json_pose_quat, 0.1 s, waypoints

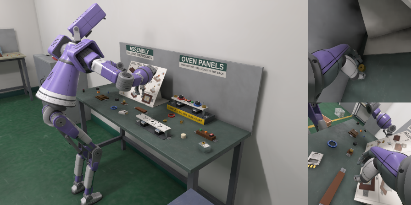R 406 -272 907, 0 0 -100, 0 100 0, 37, tips 15 21 124, 24 73 125, 6 73 125, -10 40 66. L 628 161 816, 7 3 -100, -64 77 -3, 35, tips 15 -22 124, 24 -72 125, 6 -72 125, -10 -40 66. Base. Camera -566 -1580 1493, 60 71 -37, 76 -65 0
{"right": {"position": [0.406, -0.272, 0.907], "rotation": [0.001, 0.001, 1.000, 0.001], "gripper": 0.037, "thumb": [0.015, 0.021, 0.124], "index": [0.024, 0.073, 0.125], "middle": [0.006, 0.073, 0.125], "ring": [-0.010, 0.040, 0.066]}, "left": {"position": [0.628, 0.161, 0.816], "rotation": [0.038, -0.343, 0.939, -0.001], "gripper": 0.035, "thumb": [0.015, -0.022, 0.124], "index": [0.024, -0.072, 0.125], "middle": [0.006, -0.072, 0.125], "ring": [-0.010, -0.040, 0.066]}, "base": [0.000, 0.000, 0.000]}

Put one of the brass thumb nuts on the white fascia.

{"right": {"rotation": [0.001, 0.002, 1.000, 0.002], "gripper": 0.038, "thumb": [0.015, 0.020, 0.124]}, "left": {"position": [0.628, 0.162, 0.813], "rotation": [0.036, -0.346, 0.938, -0.002], "gripper": 0.029, "thumb": [0.015, -0.027, 0.124], "index": [0.024, -0.066, 0.125], "middle": [0.006, -0.067, 0.125], "ring": [-0.010, -0.040, 0.067]}}
